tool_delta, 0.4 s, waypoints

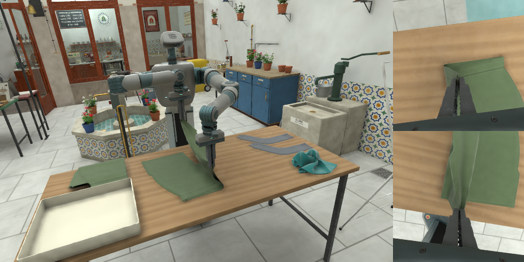R -123 470 1361, 0 100 0, -93 0 -37, 3. L 32 583 962, 0 100 0, -93 0 -37, 6. Base. Camera 728, -3 39 92, 100 7 0

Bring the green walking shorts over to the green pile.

R499501500500500500501 L500501500500500500501 B525428527
